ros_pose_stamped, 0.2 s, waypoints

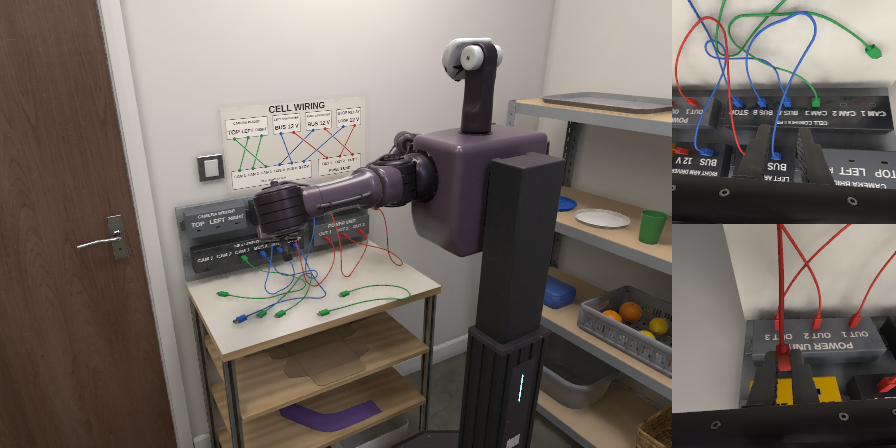R 600 -83 219, 54 6 -84, -8 100 2, 12. L 485 365 212, 75 -17 -64, 22 97 0, 26. Base. Camera -778 851 792, 81 -45 -36, -49 -87 -2
right_pose: {position: {x: 0.5998, y: -0.0830, z: 0.2191}, orientation: {x: -0.037, y: 0.959, z: 0.019, w: 0.280}}
right_gripper: {position: 0.0117}
left_pose: {position: {x: 0.4853, y: 0.3648, z: 0.2123}, orientation: {x: 0.102, y: 0.901, z: -0.047, w: 0.419}}
left_gripper: {position: 0.0257}
base: {forward: 0.0000, left: 0.0000, turn_left: 0.000}

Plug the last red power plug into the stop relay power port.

right_pose: {position: {x: 0.6240, y: -0.0922, z: 0.2234}, orientation: {x: 0.002, y: 0.961, z: -0.002, w: 0.276}}
right_gripper: {position: 0.0000}
left_pose: {position: {x: 0.4853, y: 0.3648, z: 0.2122}, orientation: {x: 0.102, y: 0.901, z: -0.047, w: 0.419}}
base: {forward: 0.0001, left: 0.0000, turn_left: 0.000}
